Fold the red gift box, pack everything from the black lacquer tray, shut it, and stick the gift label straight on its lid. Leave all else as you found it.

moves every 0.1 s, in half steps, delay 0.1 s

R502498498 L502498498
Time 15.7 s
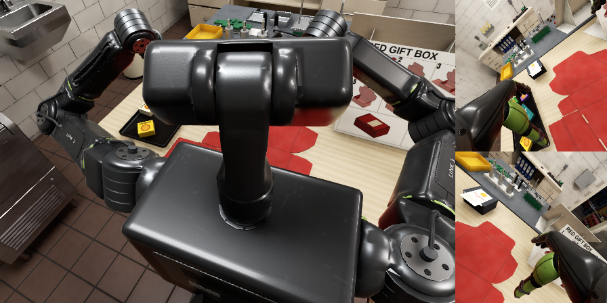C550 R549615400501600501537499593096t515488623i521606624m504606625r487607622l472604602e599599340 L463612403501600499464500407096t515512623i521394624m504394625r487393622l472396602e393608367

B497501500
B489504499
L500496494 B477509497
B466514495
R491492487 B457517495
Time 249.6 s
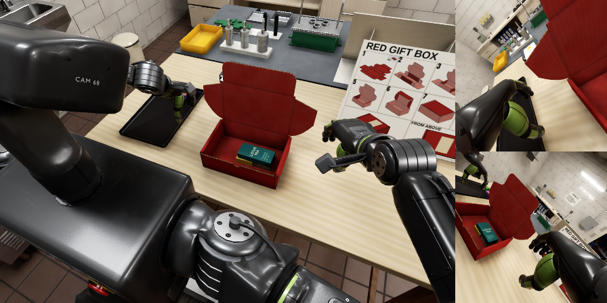C550 R553623346498597526494474596061t515509624i521585625m504585625r487585621l472587609e558587235 L456646417500600500469500405070t515496625i524411625m506411625r490459566l479461560e372602403

L476504630502492499500
L476504630503494501500
L476502630503494501500e519494507
L480506628502494499500
L486522608502494499500
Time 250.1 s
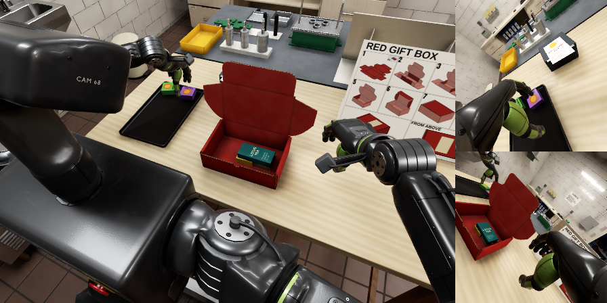C550 R553623346498597526494474596061t515509624i521585625m504585625r487585621l472587609e558588235 L451647453499600499475499403070t515496625i524411625m506411625r490459566l479461560e371602403

L494536582
L496528544
L500510513
hold
hold
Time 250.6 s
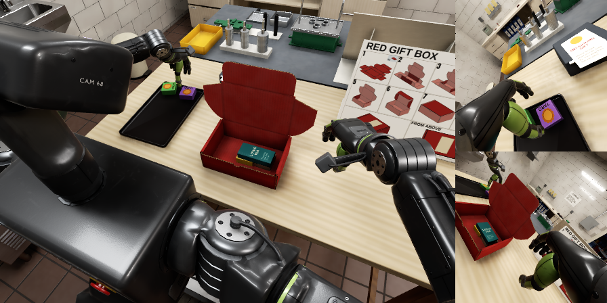C550 R553623346498597526494474596061t515509624i521585625m504585625r487585621l472587609e558588235 L449653471500600499477499403070t515496625i524411625m506411625r490459566l479461560e378605405

hold
hold
hold
L499500498
hold
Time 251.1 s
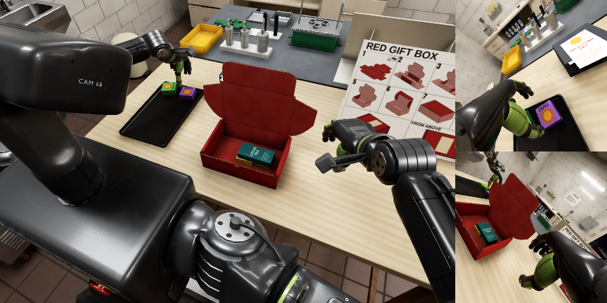C550 R553623346498597526494474596061t515509624i521585625m504585625r487585621l472587609e558588235 L449653471500600500478500403070t515496625i524411625m506411625r490459566l479461560e378605405

L499498498
hold
hold
L500534496502498499500
L500570491502496499500
L500578491
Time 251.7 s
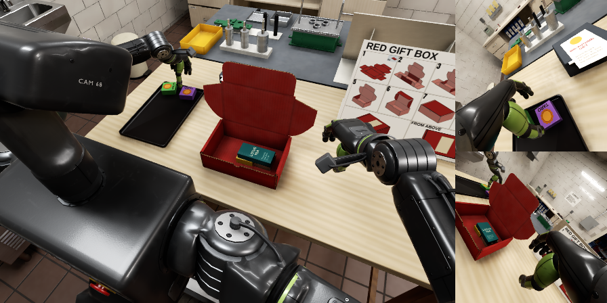C550 R553623346498597526494474596061t515509624i521585625m504585625r487585621l472587609e558588235 L449656471500600500478500402070t515496625i524411625m506411625r490459566l479461560e378606405

L499558494e505520497
L496540486500500500500
L494524478
L493520481
hold
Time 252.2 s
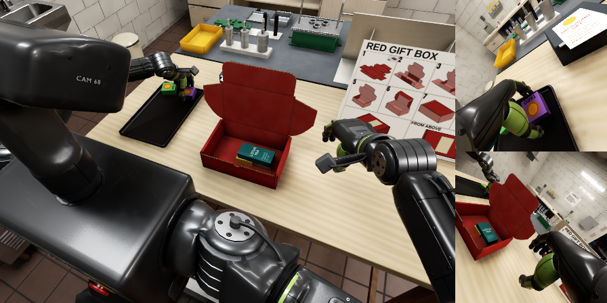C550 R553623345498597526494474596061t515509624i521585625m504585625r487585621l472587609e558587235 L449669468501600502480502402072t515496625i523406625m506411625r490459566l479461560e378612404

Li500509501
Li500510502
Lt500495499i500506501m500506500
Lt500489500i500505501m500512500
Lt500489500i500504501m500512500
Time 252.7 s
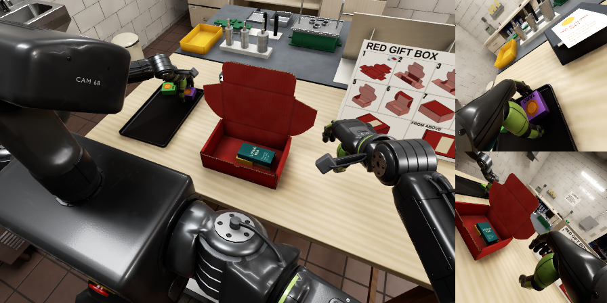C550 R553623345498597526494474596061t515509624i521585625m504585625r487585621l472587609e558587235 L449669468501600503480503402069t515493624i523404624m506413625r490459566l479461560e377612403

Lt500499500i500505501m500499500
Lt500496500i500509502m500498500r500500498l500500498
Lt501489499i500514502m500502499r500500497
Lt501484498i500515501m500506498l501500497
Lr500500497
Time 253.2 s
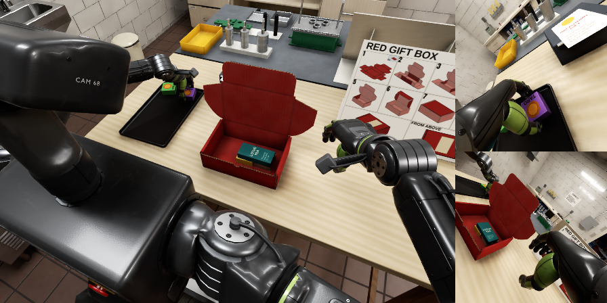C550 R553623345498597526494474596061t515509624i521585625m504585625r487585621l472587609e558587235 L449669468501600503480503402058t516484624i523405625m506417625r490459564l479461558e377612403

Lt500485497i500519500m500512498r500500497l501500498
Lm500514498l500500498
Lm500515498r500500497l500500498
Ll500500498
Lr500500497l500499498
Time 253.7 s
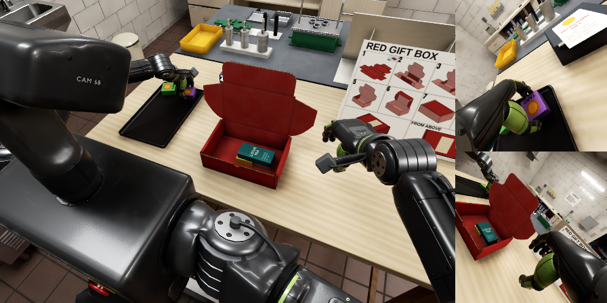C550 R553623346498597526494474596061t515509624i521585625m504585625r487585621l472587609e558587235 L449669468501600503480503402054t516481624i524409625m507416625r490459560l479460555e377612403

L496512491i499514500l500499498
L497504493
L496490495r500499498l500499498
L496470495t499486497i499510500
L497452497t500484497i499507500
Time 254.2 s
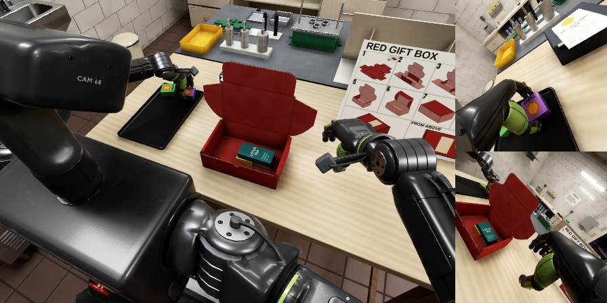C550 R553623346498597526494474596061t515509624i521585625m504585625r487585621l472587609e558587235 L449668468500600501480501402052t515483624i524415625m507418625r490459557l479459552e377612404

L499442498t501482497i499504500r499499499l500499499
L497456499
L497478499
hold
hold
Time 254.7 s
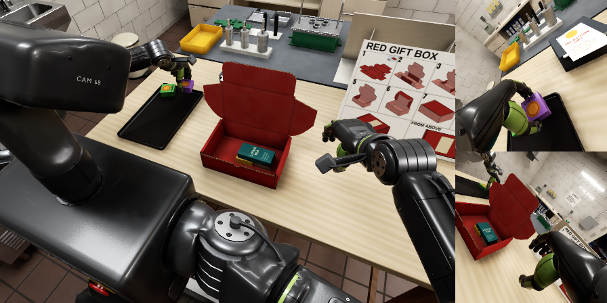C550 R553623346498597526494474596061t515509624i521585625m504585625r487585621l472587609e558587235 L449659467500600500479500402051t515483624i523416625m507418625r490458556l478458551e376608404

hold
L499496498
hold
L499494498
hold
hold
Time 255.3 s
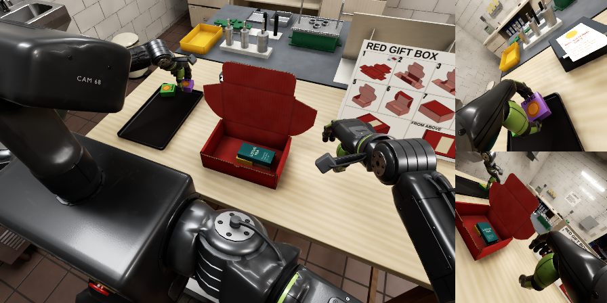C550 R553623346498597526494474596061t515509624i521585625m504585625r487585621l472587609e558587235 L449658468500600500479500402051t515483624i523416625m507418625r490458556l478458551e377608404

hold
L499460487
L502426471e487466500
L508436435500502500500e479470497
L513468399498504501500e472486493
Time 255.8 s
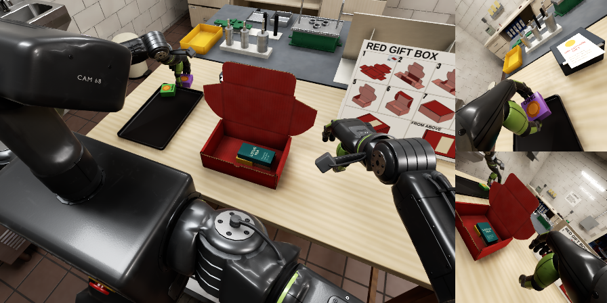C550 R553623346498597526494474596061t515509624i521585625m504585625r487585621l472587609e558587235 L450649463500600501479501402051t515483624i523416625m507418625r490458556l478458551e375604404

L518486382497506499500e480494494
L519490379499508498500e482496495
L518492375498508501500e490496498
L517492373498506501500e505498502
L519488374497506499500e518498505
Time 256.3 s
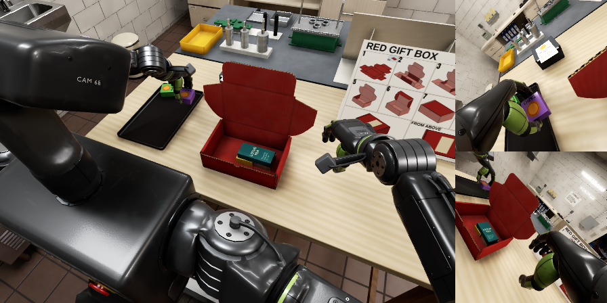C550 R553623346498597526494474596061t515509624i521585625m504585625r487585621l472587609e558587235 L454645432500600501473501404051t515483624i523416625m507418625r490458556l478458551e370602403

L520492376498506501500e531496510
L529492386498506501500
L542496395498508501500
L562496414497508499500
L581500436498508501500
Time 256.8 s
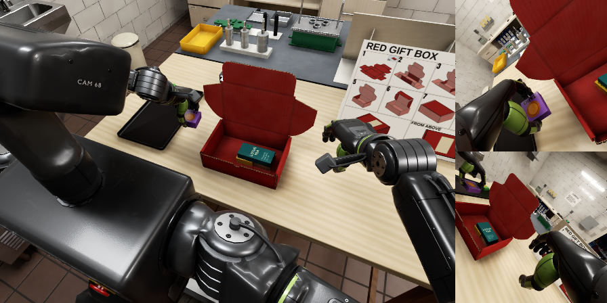C550 R553623345498597526494474596061t515509624i521585625m504585625r487585621l472587609e558588235 L463643402500600501468501405051t515483624i523416625m507418625r490458556l478458551e380601405

L601502456498508501500e618498503
L608506468498506501500e617496495
L593522477500506500500e592506491
L565538483t502483497r500499500
L533524491501502497500
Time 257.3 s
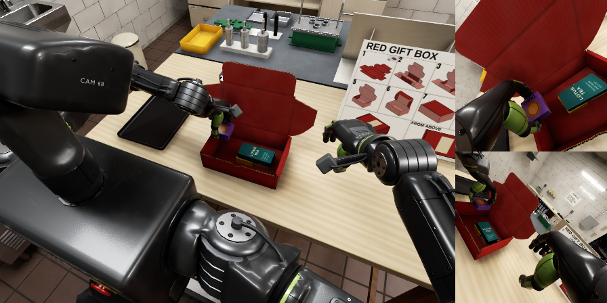C550 R553623346498597526494474596061t515509624i521585625m504585625r487585621l472587609e558588235 L489647392499600500462500408051t515483624i523416625m507418625r490458556l478458551e409602406

hold
L496500500
hold
hold
hold
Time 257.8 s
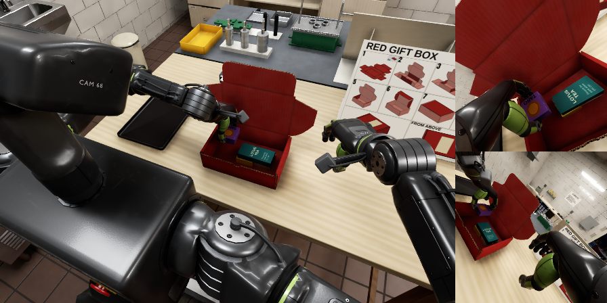C550 R553623346498597526494474596061t515509624i521585625m504585625r487585621l472587609e558588235 L491650391500600500462500408051t516483624i523416625m507418625r490457556l478458551e413604405

hold
L496498500
hold
hold
hold
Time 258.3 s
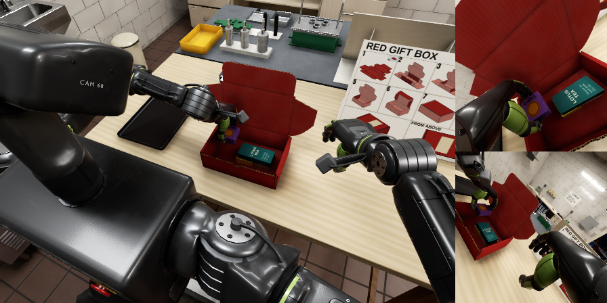C550 R553623346498597526494474596061t515509624i521585625m504585625r487585621l472587609e558588235 L491650391500600500462500408051t516483624i523416625m507418625r490457556l478458551e413604405

L497530499t499483497
L497562499
L497574497
L497566499
L497552499e500522496
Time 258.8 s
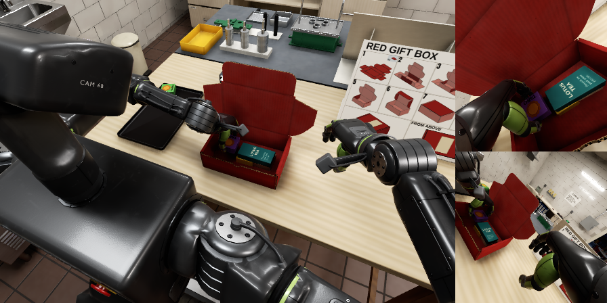C550 R553623346498597526494474596061t515509624i521585625m504585625r487585621l472587609e558588235 L491662391500600500462500408051t515483624i523416625m507418625r490457556l478458551e413611404

L497538497
L497520497
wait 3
Lt500487498i500503500m500509498
Lt500496500i500501500m500503500
Lt500501500i500499500m500499500
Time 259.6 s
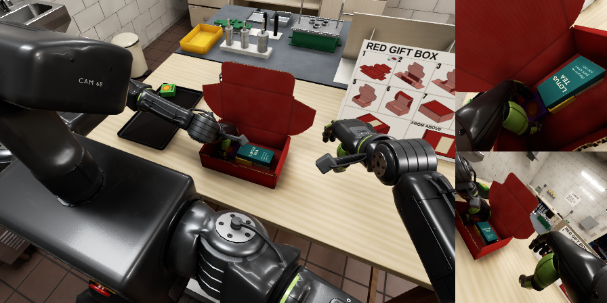C550 R553623345498597526494474596061t515509624i521585625m504585625r487585621l472587609e558588235 L491669391500600501462501408051t515483624i523416625m507418625r490457556l478458551e413615403

Lt500503500i500497500m500497500
Lt500505500i500495500m500495500
Lt500510500i500493500m500493500r500501502l500502504
Li500498500m500496500r500502506
Lt500506500i500501500r500501504l501503508
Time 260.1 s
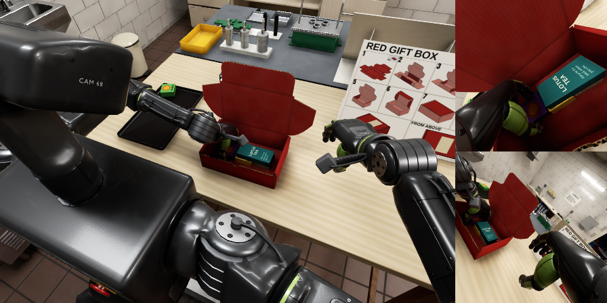C550 R553623346498597526494474596061t515509624i521585625m504585625r487585621l472587609e558588235 L491669391500600501462500408062t515489624i523411625m507413625r490457556l478458551e413615403

Lt500502500r500501503l500501507
Lm500501500r500500502l500501506
Ll500500506
Lr500500502l501500505
Lr500500502
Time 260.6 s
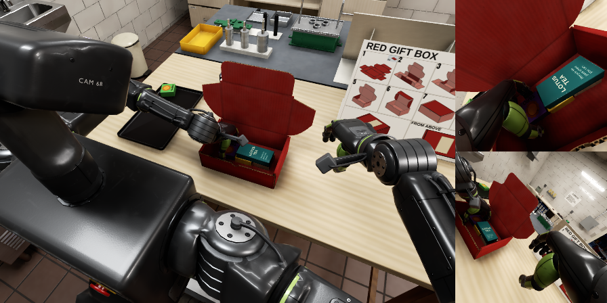C550 R553623346498597526494474596061t515509624i521585625m504585625r487585621l472587609e558588235 L491670391500600501462500408069t515495624i523412625m507411625r490459562l478461561e413615403

Lr500500502l501500503
Lr500500502
L498470501i500499500m500499500l501500500
L498418501r500501501
L486390504l500500498
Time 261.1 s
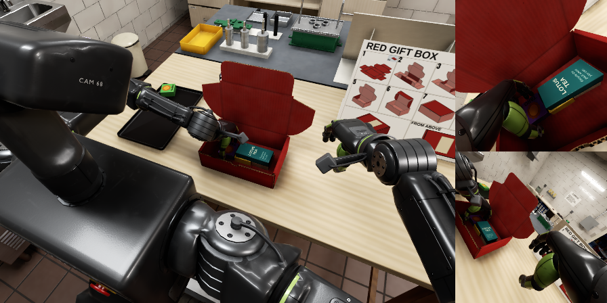C550 R553623346498597526494474596061t515509624i521585625m504585625r487585621l472587609e558588235 L491665391500600500462500408069t515495624i523411625m507411625r490459566l479461565e413614403

L463400506500498500500l500500497e473444513
L431432512498494501500l500500498e442460513
L397462521498490501500l500500498e407480512
L382484535500490500500l500500498e382492506
L383492547500488500500e373496497
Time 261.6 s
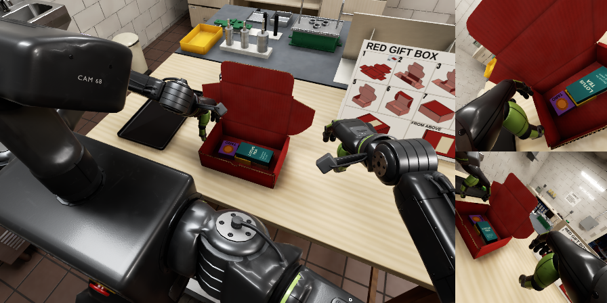C550 R553623346498597526494474596061t515509624i521585625m504585625r487585621l472587609e558587235 L474646395500600500466500406069t515495624i523411625m507411625r490460566l479461562e400603407

L400494566500488500500e381494486
L419498588501488502500l500500499e394496480
L435502607501488502500e415500477
L441502622500486500500e433496478
L442504628500486500500
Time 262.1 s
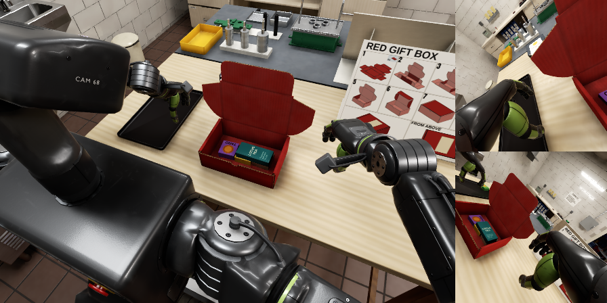C550 R553623345498597526494474596061t515509624i521585625m504585625r487585621l472587609e558587235 L452646418500600500477500403069t515495624i523411625m507411625r490460566l479461560e370602403

L444502627501488502500
L445502624503488501500
L445504624502486499500
L444504627502486499500e500496500
L444502627503488501500
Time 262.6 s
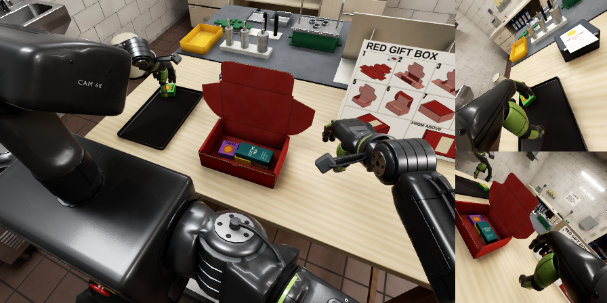C550 R553623346498597526494474596061t515509624i521585625m504585625r487585621l472587609e558588235 L437647452500600499489499401069t515495624i523411625m507411625r490460566l479461560e362602399

L452512617503490501500
L465534595503492501500
L479536565503494501500
L493520528
hold
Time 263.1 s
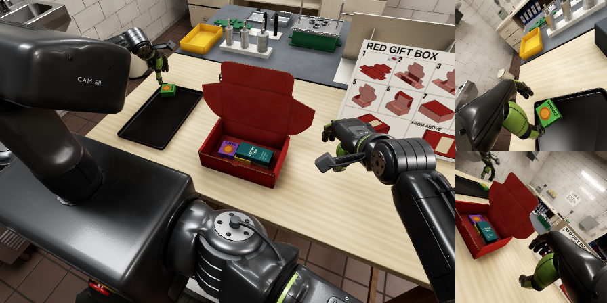C550 R553623346498597526494474596061t515509624i521585625m504585625r487585621l472587609e558588235 L427653477499600499497499400069t515495624i523411625m507411625r490460566l479461560e367604402

L502498495502500499500
hold
L502520499502498499500
L504556500500494500500
L504574498
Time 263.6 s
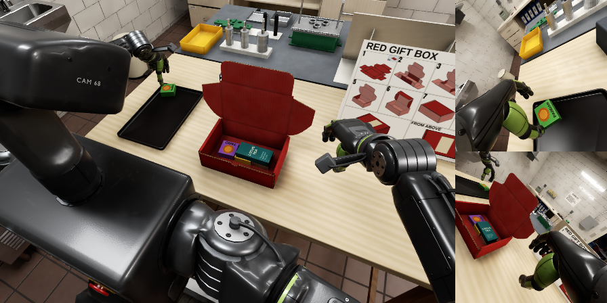C550 R553623346498597526494474596061t515509624i521585625m504585625r487585621l472587609e558588235 L428656477500600500498500400069t515495624i523411625m507411625r490460566l479461560e368605402

L501566497
L498542496
L497518497
hold
hold
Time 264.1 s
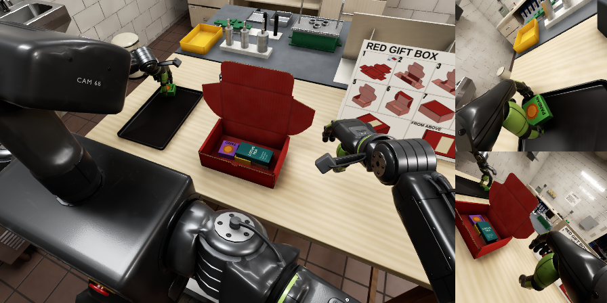C550 R553623345498597526494474596061t515509624i521585625m504585625r487585621l472587609e558588235 L428668477500600501499501400069t515495624i523411625m507410625r490460566l479461560e370611402

hold
Lt500488500i500513500m499512500
hold
Lm500512500
Lt501499500i500499500m500496500
Lt501493500i500502500m500497500r500499498l500499498
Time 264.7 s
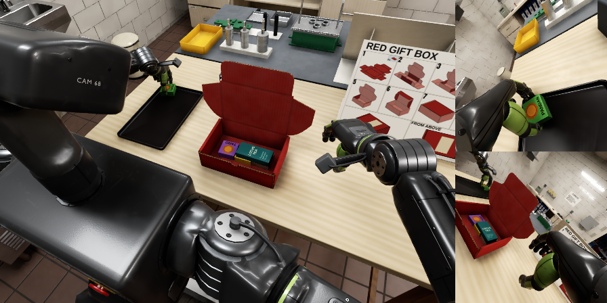C550 R553623346498597526494474596061t515509624i521585625m504585625r487585621l472587609e558588235 L428668477500600501500501400054t514489624i524418625m506420625r490460566l479461560e370611402

Lt502485499i499506500m500501499r500500497l501500497
Lt502481498i499509500m500506499r500500497l501499497
Lt502479497i499513499m500509499r500500497l501499497
Li499513499m500510499r500500497
Lt503480496m500511498r500500497l500500498
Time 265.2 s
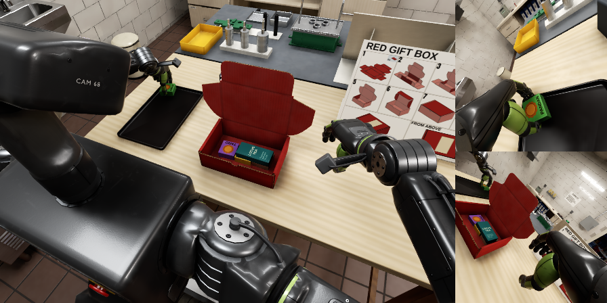C550 R553623345498597526494474596061t515509624i521585625m504585625r487585621l472587609e558588235 L428668477500600501499501400052t513485624i524419625m506418625r490460563l479460557e369611401

Lt504480496r500500497l500500498
Lm499510498l500500498
Lr500499497l500499498
hold
hold
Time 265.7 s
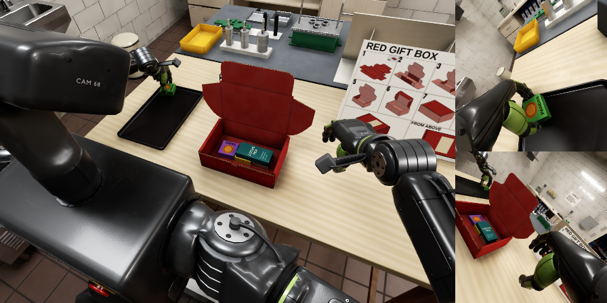C550 R553623345498597526494474596061t515509624i521585625m504585625r487585621l472587609e558588235 L428668477500600501500501400051t513485624i524420625m506419625r490459558l479460553e370611401

L499500494t502489499i500505500m500505499e501492502
L499496487t500499500i501500500m501500500r500501501l500501501
L499496478t499502500i500498500m500498500
L499498474t499504500i500496500m500496500
L497504479t500507500i499494500m499494500r500500502l500500502
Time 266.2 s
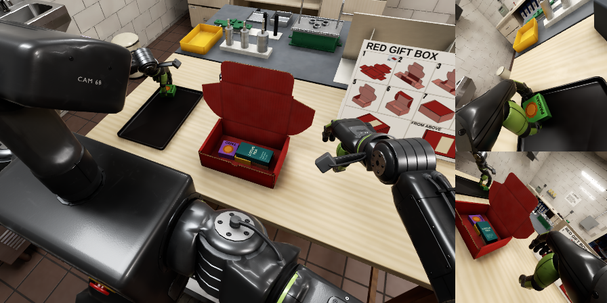C550 R553623346498597526494474596061t515509624i521585625m504585625r487585621l472587609e558588235 L429668474500600500500500400055t514487624i524418626m507417625r490460558l478460553e368610401

L498510490i500495500m500495500r500500503l501501502
L500512496t501504500i500498500r500501503l501502503
L501510497t501501500m500501500r500500502l501501503
Li500501500r500500502l500500502
L497500499r500500502l500500502
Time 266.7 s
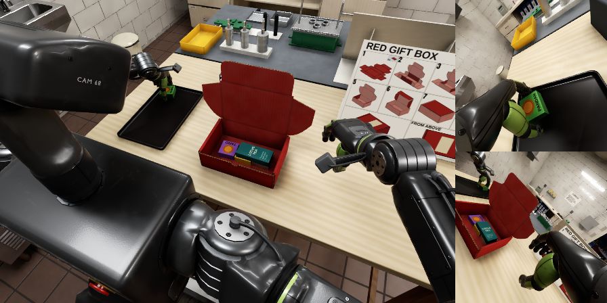C550 R553623346498597526494474596061t515509624i521585625m504585625r487585621l472587609e558588235 L428671472499600500500500400065t514493624i524413626m506412625r491461562l479462557e367611401

L497498499r500500502
Lr500500502l500500502
Lt500494500i500505500m500506500r500499503
Lt500497500i500501500m500501500l500499501
Lt501491500i500504500m500504500r499499500l500499499
Lt501483499i499508500m500508499r500500497l501500497
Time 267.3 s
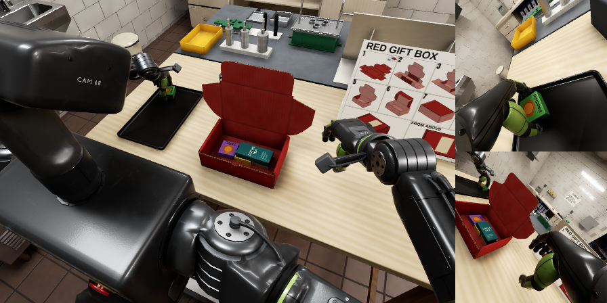C550 R553623346498597526494474596061t515509624i521585625m504585625r487585621l472587609e558588235 L428671472500600500500500400059t515490624i524416626m506416625r491460566l478461559e367611401

Lt501479497i499511499m500511498l501500497
Lt501481497i499510499m500510498r500500497l501499497
Lt501480497i500511499m500511498r500500497l501499497
hold
Lr500500497l500500498
